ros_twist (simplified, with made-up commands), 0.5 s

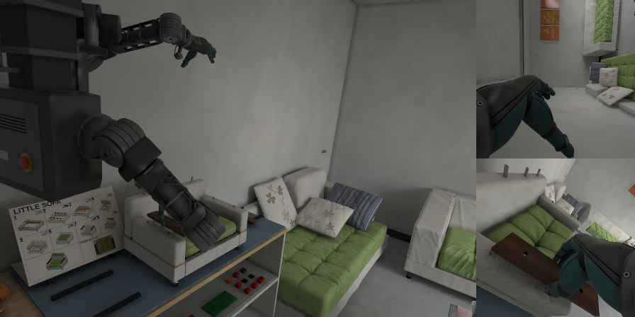R 408 -120 276, -1 0 -100, 98 -21 -1, 44, tips 15 18 124, 21 78 125, 4 78 125, -13 78 122. L 529 -138 911, 67 51 -54, -71 65 -27, 96, tips 15 12 123, 21 -106 124, 4 -106 125, -13 -107 122. Base. Camera -527 -851 864, 87 42 -25, 45 -89 9

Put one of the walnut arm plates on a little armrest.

right_twist: {linear: {x: 0.000, y: 0.000, z: 0.000}, angular: {x: 0.00, y: 0.00, z: 0.00}}
right_gripper: {position: 0.030}
right_thumb: {thumb_x: 0.000, thumb_y: 0.000, thumb_z: 0.000}
right_index: {index_x: 0.000, index_y: 0.000, index_z: 0.000}
right_middle: {middle_x: 0.000, middle_y: 0.000, middle_z: 0.000}
right_ring: {ring_x: 0.000, ring_y: 0.000, ring_z: 0.000}
left_twist: {linear: {x: 0.000, y: 0.000, z: 0.000}, angular: {x: 0.00, y: 0.00, z: 0.00}}
left_gripper: {position: 0.096}
left_thumb: {thumb_x: 0.000, thumb_y: 0.000, thumb_z: 0.000}
left_index: {index_x: 0.000, index_y: 0.000, index_z: 0.000}
left_middle: {middle_x: 0.000, middle_y: 0.000, middle_z: 0.000}
left_ring: {ring_x: 0.000, ring_y: 0.000, ring_z: 0.000}
cmd_vel: {linear: {x: -0.019, y: 0.004}, angular: {z: -0.001}}
